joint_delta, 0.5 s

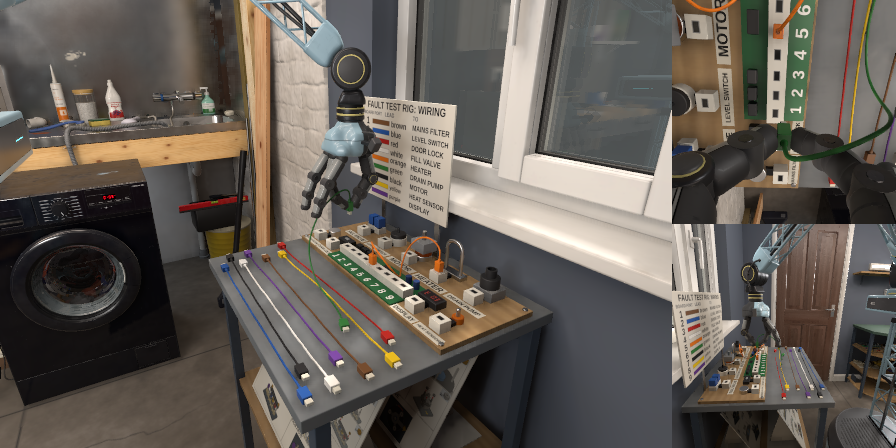R joints -34 58 -42 94 -132 -49 -31, 764 79 162, -2 0 -100, -100 -4 2, 5, tips 0 -16 175, 30 97 176, 0 13 177, -30 95 176. Torso joints 649. Base. Camera 354 -707 447, 40 84 -36, 90 -44 -2

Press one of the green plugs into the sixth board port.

R590537510476510505424495t500521490i500500500m500470484r500499500 B500500500
